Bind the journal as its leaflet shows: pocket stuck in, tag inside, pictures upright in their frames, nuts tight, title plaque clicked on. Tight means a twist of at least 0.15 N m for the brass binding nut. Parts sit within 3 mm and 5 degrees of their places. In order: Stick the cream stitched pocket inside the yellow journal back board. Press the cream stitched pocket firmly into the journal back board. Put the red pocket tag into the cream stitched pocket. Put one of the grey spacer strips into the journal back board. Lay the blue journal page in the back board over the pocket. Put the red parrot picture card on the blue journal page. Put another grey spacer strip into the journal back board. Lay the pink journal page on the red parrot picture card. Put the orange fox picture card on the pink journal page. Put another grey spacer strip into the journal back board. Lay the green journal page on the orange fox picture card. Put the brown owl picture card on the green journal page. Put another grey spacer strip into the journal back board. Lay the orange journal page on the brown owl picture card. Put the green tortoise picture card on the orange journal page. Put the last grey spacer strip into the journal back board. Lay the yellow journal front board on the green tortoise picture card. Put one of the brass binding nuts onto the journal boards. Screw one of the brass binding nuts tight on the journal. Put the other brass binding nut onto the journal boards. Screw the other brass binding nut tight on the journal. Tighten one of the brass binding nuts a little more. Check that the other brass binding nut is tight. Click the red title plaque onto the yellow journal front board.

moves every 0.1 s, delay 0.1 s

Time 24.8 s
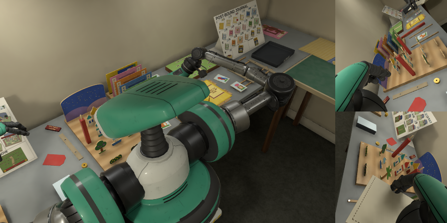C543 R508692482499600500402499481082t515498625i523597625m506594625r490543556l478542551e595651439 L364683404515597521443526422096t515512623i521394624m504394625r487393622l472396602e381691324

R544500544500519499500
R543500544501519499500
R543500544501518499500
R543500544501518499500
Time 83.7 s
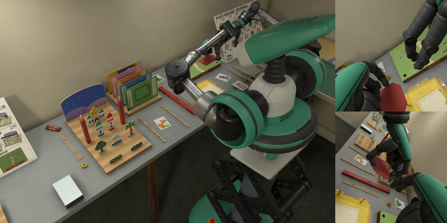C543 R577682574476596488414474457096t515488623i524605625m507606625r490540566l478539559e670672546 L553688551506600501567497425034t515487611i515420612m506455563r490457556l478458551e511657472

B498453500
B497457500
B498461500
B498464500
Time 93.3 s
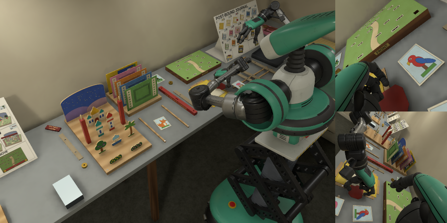C543 R611691600477596488414474457096t515488623i524605625m507606625r490540566l478539559e692697572 L576744569498600501569502428031t516485610i516422610m506457574r490460566l479461560e536701488

L507501505500502499500t501491498i501509499
L507501505t501491499i501511500
L507501505499502499500i501510500
L506501505t501495500i501505500
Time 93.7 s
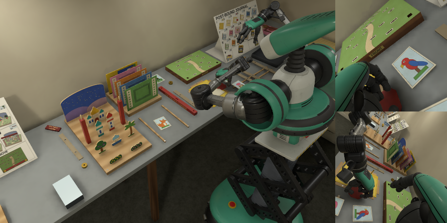C543 R611691600477596488414474457096t515488623i524605625m507606625r490540566l478539559e692697572 L579745571499600500568501426012t517473606i518435608m506457574r490460566l479461560e538701490

L505501504t500495500i500503500
L504501503t500501499i501505498m500500499r500500499l500500499
L504500502t500503500i500502500m500499500r499500500l500499500
L503500502t500498500m500500501
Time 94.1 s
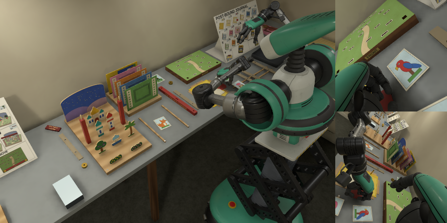C543 R611691600477596488414474457096t515488623i524605625m507606625r490540566l478539559e692697572 L581745573500600500567500426005t518468606i518440608m506457574r490460566l479461560e540701491

L503500503m500500501r500500501
L503501503
Lt500494497i501507496m500500498r500500498l500500499
L501502500t500499500i500499500m500500499r500500499l500501500
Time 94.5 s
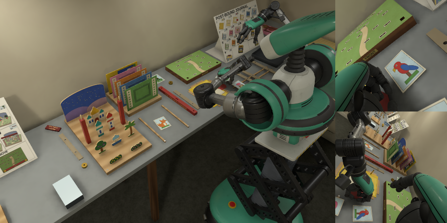C543 R611691600477596488414474457096t515488623i524605625m507606625r490540566l478539559e692697572 L582746574500600500567500426003t518467606i518440608m506456575r490460566l479460560e542701492

L500502500i500498501
L500504500m500500501r500500501
L500504500
L500505500
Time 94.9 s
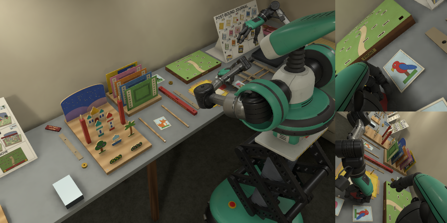C543 R611691600477596488414474457096t515488623i524605625m507606625r490540566l478539559e692697572 L582747574500600500567500426002t518466606i518440608m506457574r490460566l478461560e542702492

L500504500
hold
hold
hold
L499499498
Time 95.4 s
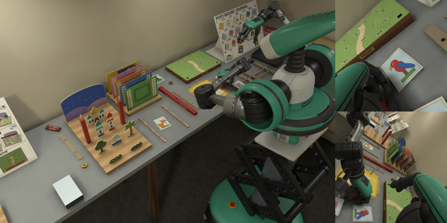C543 R611691600477596488414474457096t515488623i524605625m507606625r490540566l478539559e692697572 L582749574500600500567500426003t518466606i518440608m506457574r490460566l478461560e542702492

L497499497
L495500496e494497497
L495500495
L494499495
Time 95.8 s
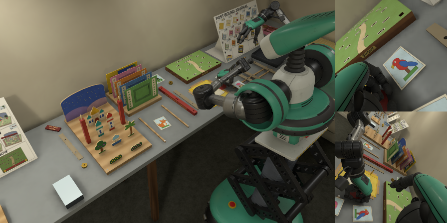C543 R611691600477596488414474457096t515488623i524605625m507606625r490540566l478539559e692697572 L581749573500600500567500426003t518466606i518440608m506457574r490460566l478461560e541702491

L494500495
L494500495
L495500495
L495499495
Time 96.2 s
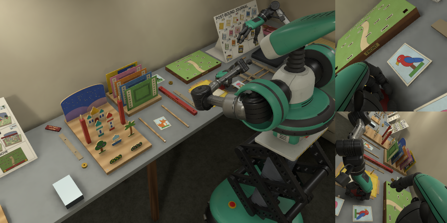C543 R611691600477596488414474457096t515488623i524605625m507606625r490540566l478539559e692697572 L579749571500600500567500426003t518466606i518440608m506457574r490460566l478461560e538702489

L495499495
L495500496
L496500497
L498500498
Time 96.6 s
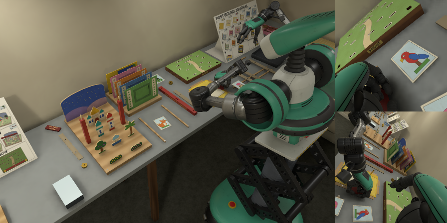C543 R611691600477596488414474457096t515488623i524605625m507606625r490540566l478539559e692697572 L577749569500600500567500426003t518466606i518440608m506457574r490460566l478461560e536702487

L499499499
hold
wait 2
L499500499
L497500498
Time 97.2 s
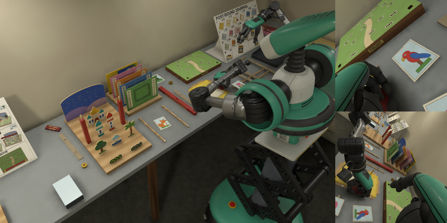C543 R611691600477596488414474457096t515488623i524605625m507606625r490540566l478539559e692697572 L576748569500600500567500426003t518466606i518440608m506457574r490460566l478461560e536702487

L496500496
L496500496
L496500496
L497500497
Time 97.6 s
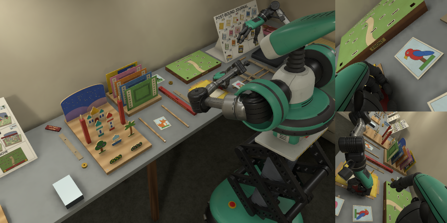C543 R611691600477596488414474457096t515488623i524605625m507606625r490540566l478539559e692697572 L575749568500600500567500426003t518466606i518440608m506457574r490460566l478461560e535702486

hold
hold
L501499501
L502497502
L504490503
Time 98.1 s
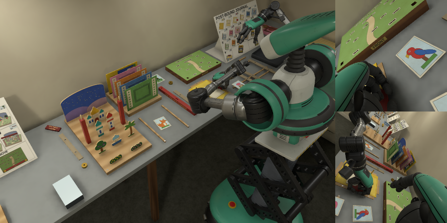C543 R611691600477596488414474457096t515488623i524605625m507606625r490540566l478539559e692697572 L574749567500600500567500426003t518466606i518440608m506457574r490460566l478461560e534702485

L504483504
L504477504e501489508
L504476503
L502483501
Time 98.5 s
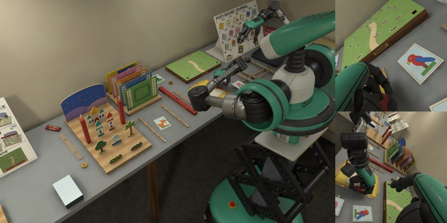C543 R611691600477596488414474457096t515488623i524605625m507606625r490540566l478539559e692697572 L576743569500600500567500426003t518466606i518440608m506457574r490460566l478461560e535700487

hold
hold
hold
L499498499t500505501i499495500
L495496497t499511500i498490499
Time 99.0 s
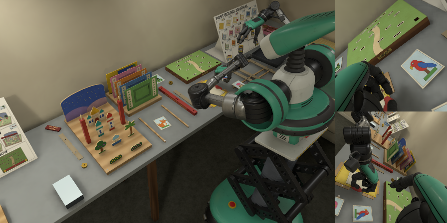C543 R611691600477596488414474457096t515488623i524605625m507606625r490540566l478539559e692697572 L576739569500600500567500426003t518466606i518440608m506457574r490460566l478461560e535698488

L487491492t499514500i498485499
L477485487t498516504i498484505
L467480481500501500500t497516511i498483513
L460478476t498515515i499486516e470489469
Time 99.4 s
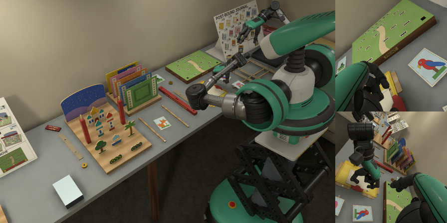C543 R611691600476596488414474457096t515488623i524605625m507606625r490540566l478539559e692697572 L572735566500600500567500426025t517481608i516424609m506457574r490460566l478461560e531697485

L454482473t500518513i500484511e468489462
L451488471e470491456
L449495470500501500500i500495501e474494451
L448499470t500502500e477494448
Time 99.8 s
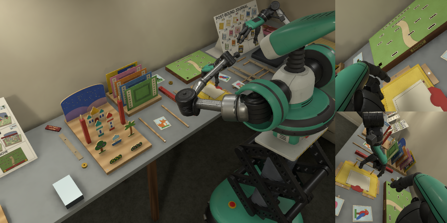C543 R611691600476596488414474457096t515488623i524605625m507606625r490540566l478539559e692697572 L554728556500600500566500425057t515502625i515403625m506457574r490460566l478461560e519694470

L449503470e482494448
L451506471
L459506476
L468506481499501500500
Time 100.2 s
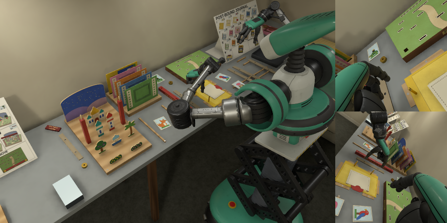C543 R611691600476596488414474457096t515488623i524605625m507606625r490540566l478539559e692697572 L533729544500600501565501424059t515504625i515402626m506457574r490460566l478461560e511691449

L480503488
L489501494500500500500
L496501498
hold
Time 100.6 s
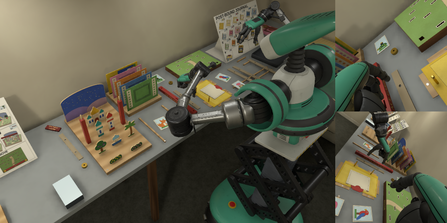C543 R611691600477596488414474457096t515488623i524605625m507606625r490540566l478539559e692697572 L524730538500600500565500424059t515504625i515403626m506457574r490460566l478461560e510690439

hold
hold
L501505500
L501512501
L502521501
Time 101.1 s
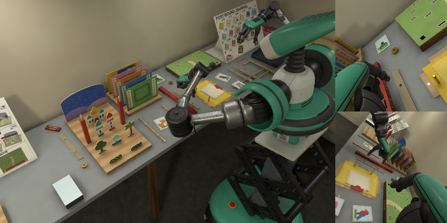C543 R611691600477596488414474457096t515488623i524605625m507606625r490540566l478539559e692697572 L523731538500600500565500424059t515504625i515403626m506457574r490460566l478461560e510691439

L501526502
L501524501
L501518500
L501511500
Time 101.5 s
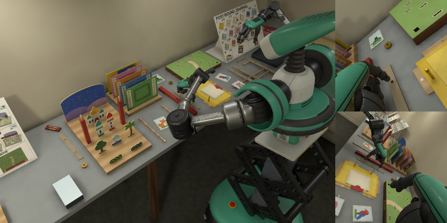C543 R611691600477596488414474457096t515488623i524605625m507606625r490540566l478539559e692697572 L524740539500600500565500424059t515504625i515403626m506457574r490460566l478461560e511694439

L500506500e500499500
hold
hold
hold
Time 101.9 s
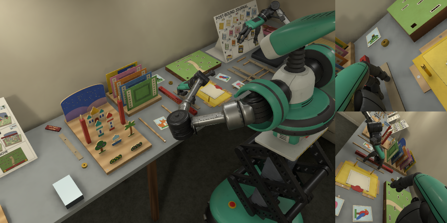C543 R611691600477596488414474457096t515488623i524605625m507606625r490540566l478539559e692697572 L524743539500600500565500424060t515504624i515402626m506457574r490460566l478461560e511694439

L502503499
L506504498
L514504495t500499500
L520504493
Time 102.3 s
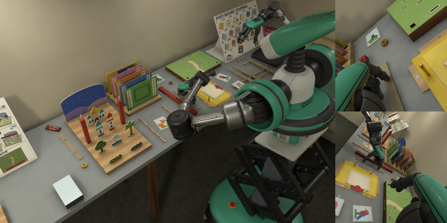C543 R611691600477596488414474457096t515488623i524605625m507606625r490540566l478539559e692697572 L525743539500600500565500424060t514504624i515402625m506457574r490460566l478461560e511695439

L522504493i501502500
L519504494
L512502496t503501500
L506499498t504501500
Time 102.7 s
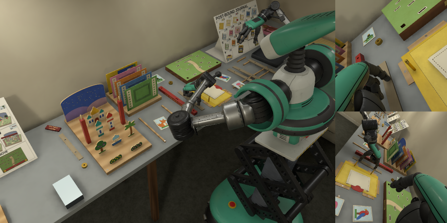C543 R611691600477596488414474457096t515488623i524605625m507606625r490540566l478539559e692697572 L533743536500600500565500424058t513503624i515402625m506457574r490460566l478461560e512696440

L502490499t504501500
L500479500t502501500
L499474500t500501500
L500476500t499500500i500499500
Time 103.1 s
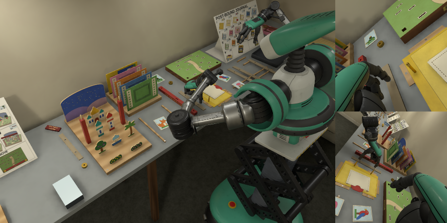C543 R611691600477596488414474457096t515488623i524605625m507606625r490540566l478539559e692697572 L533738536500600500565500424059t517504624i516403625m506457574r490460566l478461560e511695440

L501485500i499499500
L501494500
Lt499500500
hold
hold
